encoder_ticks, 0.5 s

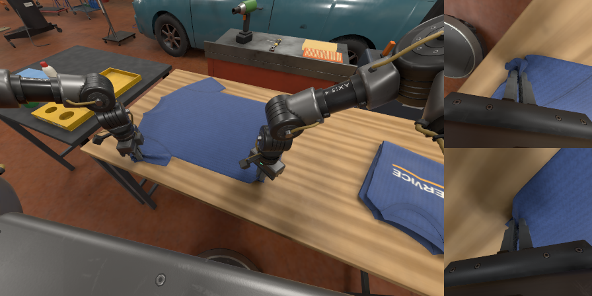R joints 106 2 -127 108 -51 5 -126, 448 -63 15, 0 0 -100, 66 75 0, 6. L joints 104 58 -125 112 -66 -1 72, 443 418 15, 0 0 -100, 94 35 0, 5. Torso joints 670. Base. Head 12 52. Camera 123 15 560, 61 13 -78, 20 -98 0
3253,2075,606,3282,1466,2100,612,6,3235,2709,629,3321,1294,2038,2867,5,670,0,0,2048,2180,2634

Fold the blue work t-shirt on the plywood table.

3250,2067,606,3269,1465,2104,607,7,3231,2705,630,3308,1297,2041,2860,8,670,0,0,2048,2179,2634
